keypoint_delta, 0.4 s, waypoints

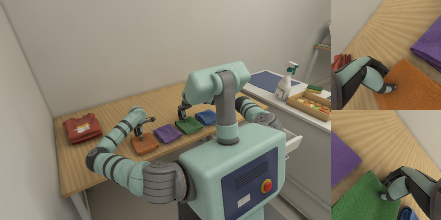R 84 722 978, 14 96 -25, -47 28 84, 18, tips 13 24 105, 18 55 105, 4 53 105. L -173 722 829, 11 98 -19, 47 -22 -85, 29, tips 13 -17 105, 17 -58 105, 4 -58 105. Base. Camera 1523, -2 55 84, 100 4 0

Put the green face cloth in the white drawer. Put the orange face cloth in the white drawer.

R502499496492505515508495485t500508499i500494500m500492499 L502499495493504513507497489t500492500i500508500m500508500 B500500500
